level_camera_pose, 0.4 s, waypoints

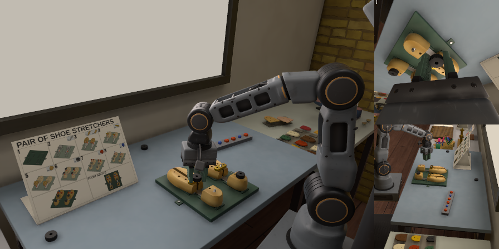R 55 487 750, -1 100 0, -99 -1 -16, 28. Base. Camera 600, 2 40 92, 100 -5 0
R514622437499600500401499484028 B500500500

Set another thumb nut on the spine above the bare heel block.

R525622437500600500429500430018
